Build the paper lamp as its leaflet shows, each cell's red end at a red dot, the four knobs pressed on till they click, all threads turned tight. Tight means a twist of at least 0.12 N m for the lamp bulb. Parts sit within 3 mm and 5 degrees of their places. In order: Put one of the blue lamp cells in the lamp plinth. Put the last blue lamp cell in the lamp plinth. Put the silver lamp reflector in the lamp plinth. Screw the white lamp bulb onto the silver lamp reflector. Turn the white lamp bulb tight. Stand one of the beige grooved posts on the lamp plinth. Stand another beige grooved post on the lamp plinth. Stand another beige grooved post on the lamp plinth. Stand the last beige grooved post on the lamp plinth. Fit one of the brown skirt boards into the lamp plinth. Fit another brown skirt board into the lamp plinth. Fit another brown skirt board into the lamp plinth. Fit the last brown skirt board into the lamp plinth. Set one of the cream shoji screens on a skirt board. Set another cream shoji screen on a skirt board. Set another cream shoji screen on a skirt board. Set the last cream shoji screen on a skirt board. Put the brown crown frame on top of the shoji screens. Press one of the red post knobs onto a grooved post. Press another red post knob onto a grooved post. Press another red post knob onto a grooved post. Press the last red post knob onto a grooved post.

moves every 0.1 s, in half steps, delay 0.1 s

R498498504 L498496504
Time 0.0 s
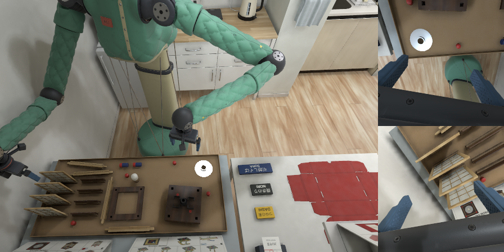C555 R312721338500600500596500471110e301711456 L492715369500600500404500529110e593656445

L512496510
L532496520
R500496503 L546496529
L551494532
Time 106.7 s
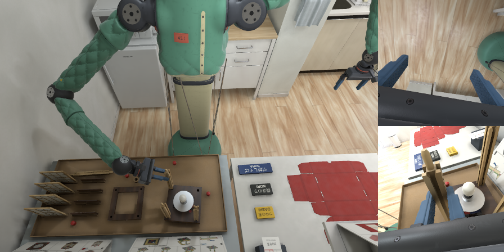C555 R472734340590543492491500400021e336685432 L713712452500600500400500502110e677548505

hold
R499500501
R499504501501500499500
R497508503
R497510503
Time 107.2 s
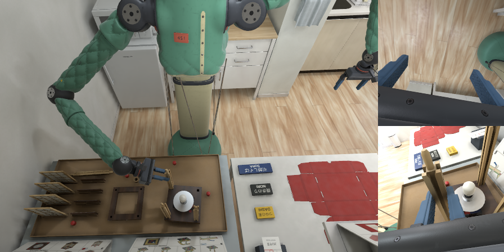C555 R472736340590542492491501400021e336686432 L713712452500600500400500502110e677548505

R497508503
R497508503
R497508503
R497510503
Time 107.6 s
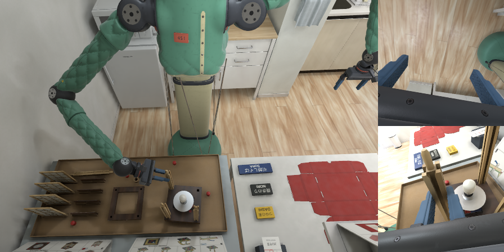C555 R472738340590542492491501400021e337688433 L713712452500600500400500502110e677548505

R497508503
R497508503
R497510503e505502493
R497510503e505502493
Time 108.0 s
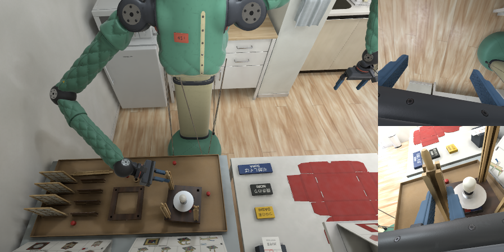C555 R472740340590542492491500400021e337688433 L713712452500600500400500502110e677548505

R496508501e506504495
R496508501e506506495
R499498501
hold
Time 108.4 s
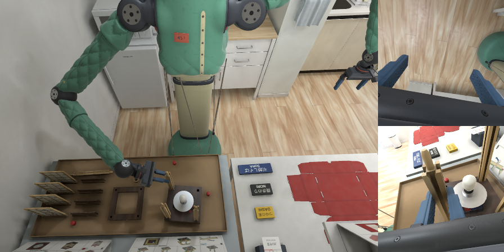C555 R472741340591541492491501400021e338689433 L713712452500600500400500502110e677548505

hold
hold
hold
hold
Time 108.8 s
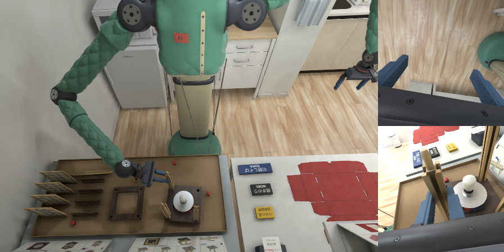C555 R472741340590542492491501400021e338689433 L713712452500600500400500502110e677548505

R497498503500500500513
hold
hold
hold
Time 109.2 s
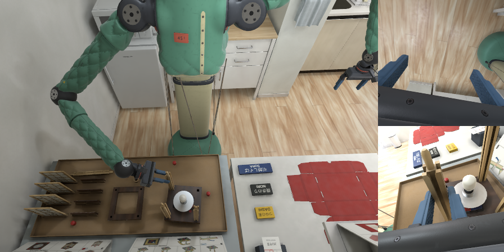C555 R472741340590542492491501400034e338689433 L713712452500600500400500502110e677548505

hold
R484490504
R466482504500500500506
R452478506
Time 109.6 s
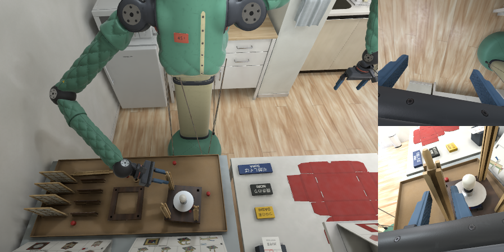C555 R469740340590542492491501400040e336687435 L713712452500600500400500502110e677548505

R443478509499500501500
R430488513500500506500
R417504519500498511500
R401520526499496517500
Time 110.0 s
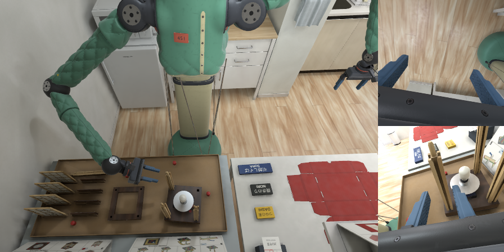C555 R454738343588546492491500400040e328679441 L713712452500600500400500502110e677548505

R391530529501496521500
R384538531500496524500e462440530
R384540533499496525500
R384542533499496525500
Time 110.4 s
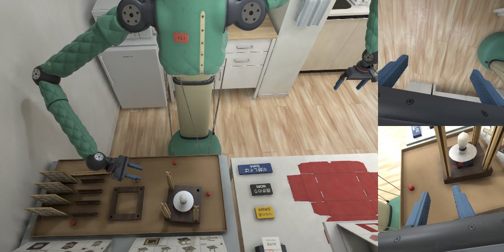C555 R430746349579561494494499400040e320666449 L713712452500600500400500502110e677548505

R384542533500496527500
R385542532500494527500
R381542533500494527500
R382542535502494526500
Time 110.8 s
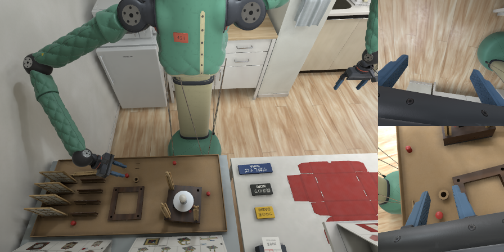C555 R405755356566575497498498400040e315656456 L713712452500600500400500502110e677548505

R381540533500496527500
R381542533500496527500
R387546533500494524500
R401548528501494521500
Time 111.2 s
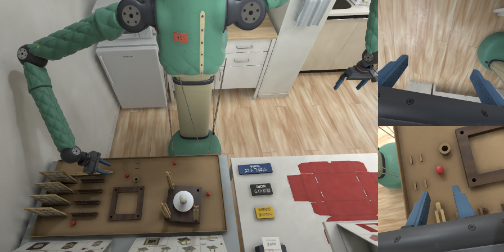C555 R380765364551586500502499400040e311649461 L713712452500600500400500502110e677548505

R423546522501496518500e499494499
R448542515501498513500
R476536506
R496526504
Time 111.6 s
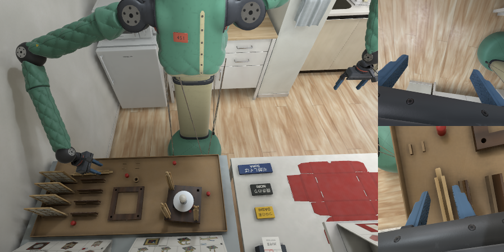C555 R369775367543590502504500400040e312649461 L713712452500600500400500502110e677548505

hold
hold
R500498503
hold
hold
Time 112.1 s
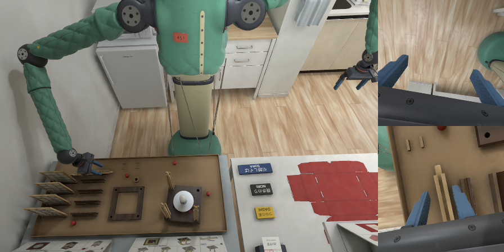C555 R368776367543590502504500400040e312650461 L713712452500600500400500502110e677548505

R500498500
hold
R501498501
hold
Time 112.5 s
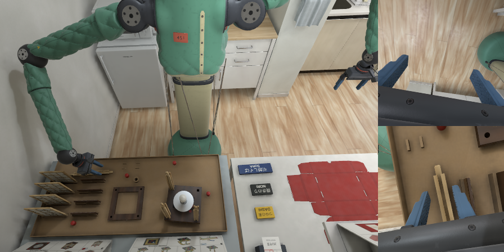C555 R369776367543590502504500400040e312650461 L713712452500600500400500502110e677548505

hold
R499508501
R499520501
R501526501
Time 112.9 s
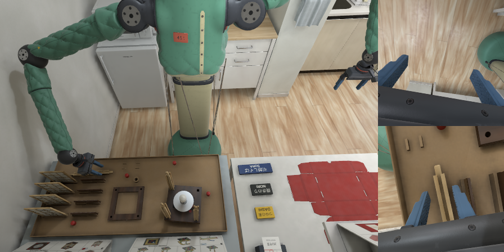C555 R369778367543590502504500400040e312652460 L713712452500600500400500502110e677548505

R501528501
R499526501500500503500
R499522501
R500512503500500500500
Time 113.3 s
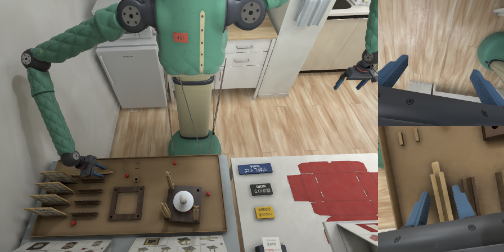C555 R369784367542591502504500400040e314656459 L713712452500600500400500502110e677548505

hold
hold
R499498501500500500460
hold
hold
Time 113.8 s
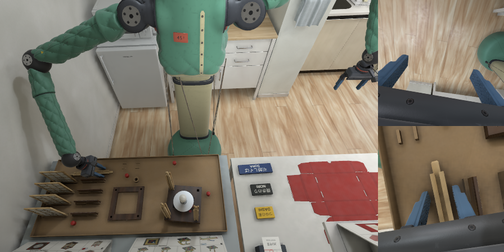C555 R369785367542591502504500400036e314656459 L713712452500600500400500502110e677548505

hold
hold
hold
R500478503
R501458504
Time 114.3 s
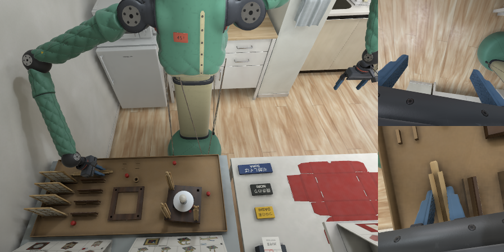C555 R369785367542591502504500400021e314655459 L713712452500600500400500502110e677548505

R514456512493496501500
R534462523487492501500
R558468536479488503500
R579474547473484506500
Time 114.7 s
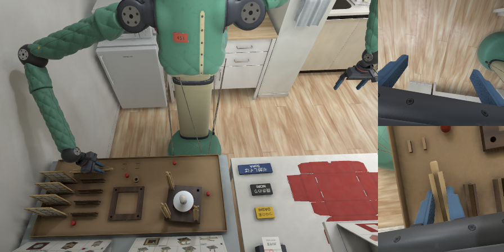C555 R374776370541591497508493401021e311648463 L713712452500600500400500502110e677548505

R590480553471482507500
R591484555470482509500
R590486556470482509500
R590488556471480510500
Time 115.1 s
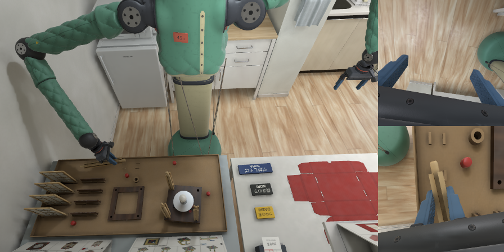C555 R393772381536592482523473406021e310645468 L713712452500600500400500502110e677548505

R590488553470480511500
R588486552471482513500
R584486550473482514500
R587486548471482516500e515556513
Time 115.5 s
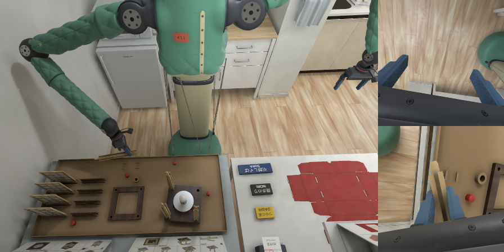C555 R416769393530589466541456420021e311652471 L713712452500600500400500502110e677548505

R588486536471482516500e521568508
R587486523470482517500e529580505
R583488508472484520500e535590500
R581486491472484520500
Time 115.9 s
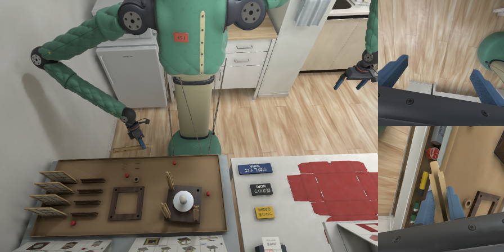C555 R435767398524584451557447437021e318669472 L713712452500600500400500502110e677548504

R580486475474484522500
R581486464474484522500
R579486447475486523500e567600460
R579486433476486524500e573596446
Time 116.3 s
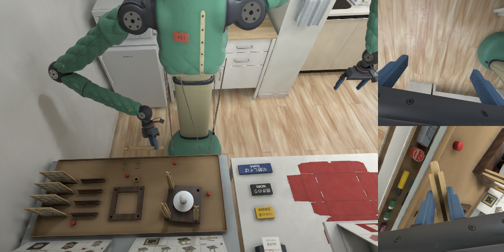C555 R450765392518578440571447453021e330690467 L713712452500600500400500502110e677548504

R580484424475486526500e580592440
R575486425475488526500e580582440
R575484425478488526500e583576434
R574484427479488527500e586566431
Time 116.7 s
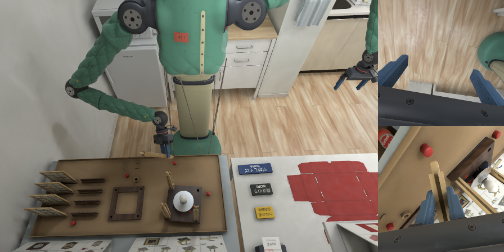C555 R470761372509568427586458471021e347708454 L714712452500600500400500502110e677548504

R575484425479490527500e589558429
R577484427479490527500e592550426
R578484425479492530500e594544422
R575484425479492530500e594536422
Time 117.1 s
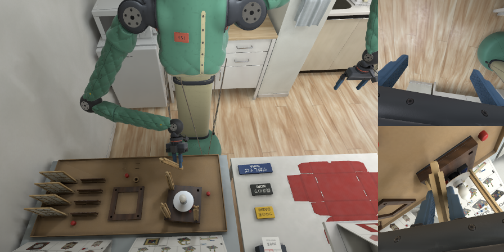C555 R485759358502558419594472482021e366719438 L713712452500600500400500502110e677547505

R575486425482492530500e595528423
R572492431483494529500e594522427
R562500440485496525500e585516438
R549510455488496519500e568512453
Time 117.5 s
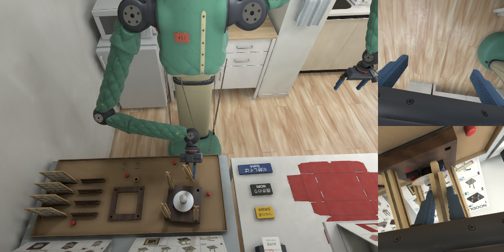C555 R501757341494546411599492489021e385724423 L714712452500600500400500502110e677547505

R526518476492498512500e543508476
R507526493e524506494
R499518501
hold
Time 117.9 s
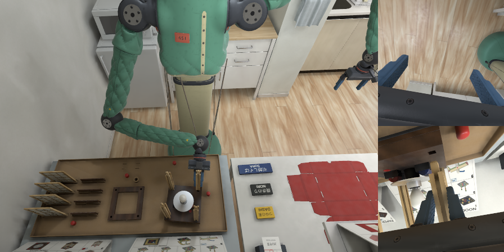C555 R506762336491541409600500490021e390725420 L713712452500600500400500502110e677547505

hold
hold
R499498501
hold
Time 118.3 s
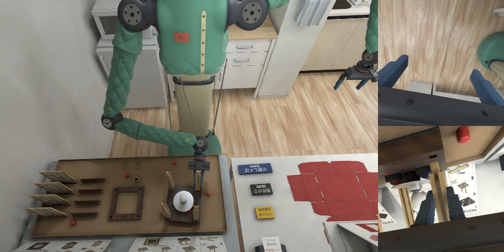C555 R506762336492542409600500491021e390725420 L713712452500600500400500502110e677547505

hold
R496496501
hold
hold
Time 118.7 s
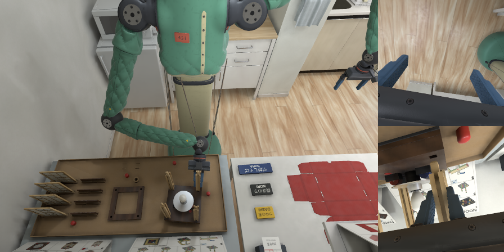C555 R506762336492542410600500491021e390725420 L713712452500600500400500502110e677547505

hold
R499500501
R499504501
R499506501
R499508501
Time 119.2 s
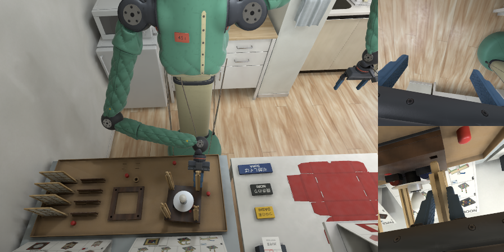C555 R506763336492542410600500491021e390725420 L713712452500600500400500502110e677547505

R498508504
R498508504
R499508501
R499510501
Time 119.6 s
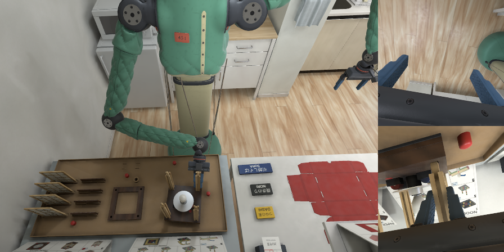C555 R506765336492541409600499491021e391726421 L713712452500600500400500502110e677547505

R497510503
R497508503
R497508503
R497508503
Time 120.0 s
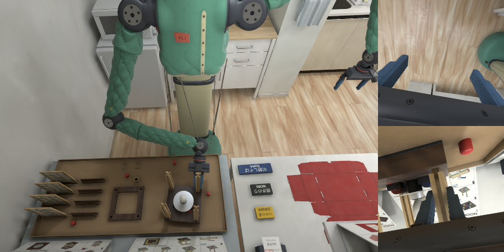C555 R506768336492541409600499491021e391726422 L713712452500600500400500502110e677547505

R497508503e507500490
R497508503
R497508503
hold
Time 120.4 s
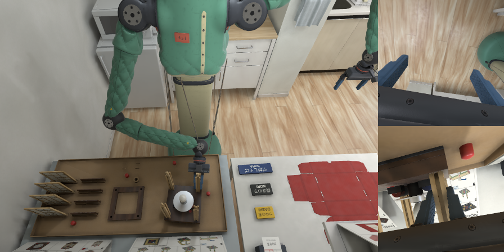C555 R506770336492541409600499491021e391726421 L713712452500600500400500502110e677547505

R499498501
hold
hold
hold
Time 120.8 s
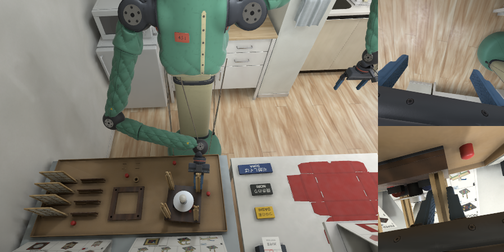C555 R506770335492542410600500491021e391726421 L713712452500600500400500502110e677547505

hold
hold
R497498503500500500513
hold
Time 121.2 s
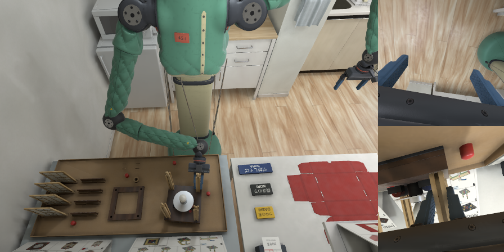C555 R506770335492542409600500491021e391726421 L713712452500600500400500502110e677547505

hold
hold
R499492514
R500482533
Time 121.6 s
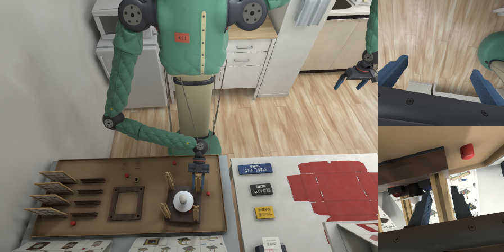C555 R506769337492542410600500491034e391727422 L713712452500600500400500502110e677547505

R501476545501500499490
R499474550e497504511
R484480545503502494500e482498513
R456486538507506490500e462494524
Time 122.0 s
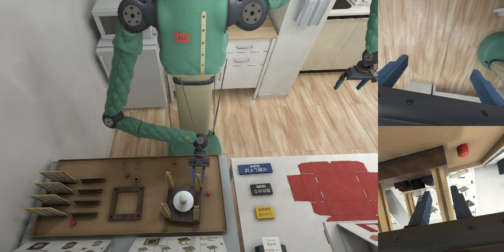C555 R505765346492543410599498490024e388727426 L713712452500600500400500502110e677547505

R426492532512508484500e439486534
R403492527517512477500e419474542
R393496522519514474500e415466546
R386498518519516474500e412460546
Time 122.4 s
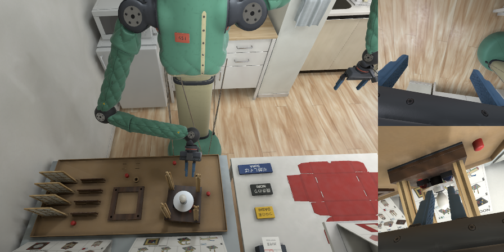C555 R490764352492553416597486483024e371721435 L713712452500600500400500502110e677547505

R386500518521518475500e413456545
R389498515521518475500e418450540
R390500517521520475500e419444539
R389500515521520478500e422438536
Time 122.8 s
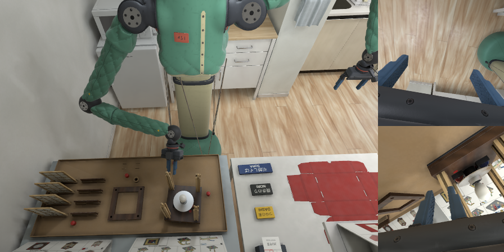C555 R465764356494567426590472467024e351710446 L713712452500600500400500502110e677548505

R388500514521520478500e425434534
R389498507521522478500e431432528
R392498498521522481500e438432521
R396498493522524483500e447434516
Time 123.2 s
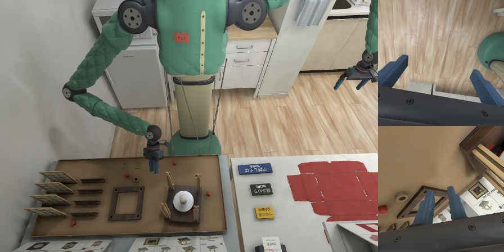C555 R438764358495580440576464446024e335694453 L713711452500600500400500502110e677548505

R396500484522524483500e454436509
R396498476522524483500e457436504
R399498467522524485500e466446499
R398498460522526485500e475452493
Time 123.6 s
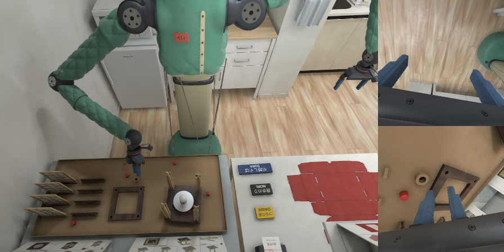C555 R419764354496588453562465429024e326681455 L713712452500600500400500502110e677548505

R400498456522528485500e481460488
R400496453522528488500
R402496452522526488500
R402496452523526490500
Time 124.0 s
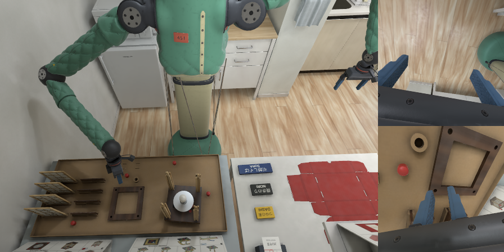C555 R398764344497595469542473414024e322673453 L713712452500600500400500502110e677548505

R403498453522528491500
R403498453521528494500
R402498452521528494500e510500464
R403500453523530495500
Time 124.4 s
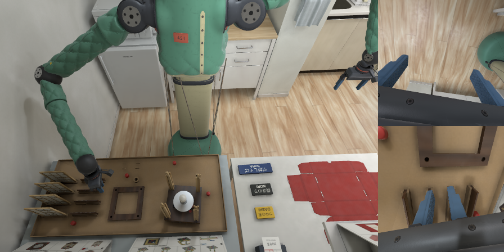C555 R376764333499599486522486403024e322671448 L713712452500600500400500502110e677548505

R413506458520526498500
R429516467516520499500
R453524481510514499500
R476528492
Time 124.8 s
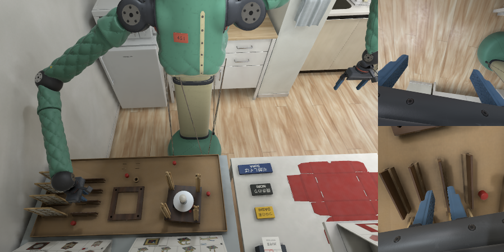C555 R359767325500600499504499400024e326674441 L713712452500600500400500502110e677548505

R494524500
R498510504
hold
R499498501
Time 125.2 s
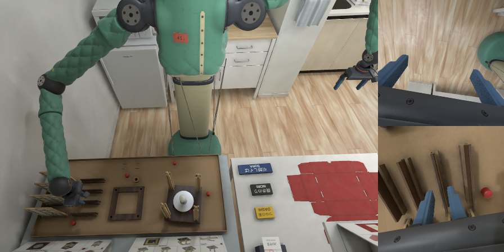C555 R358771324500600500502500400024e327676440 L713712452500600500400500502110e677548505

hold
hold
R501514501
R503528500500502500500
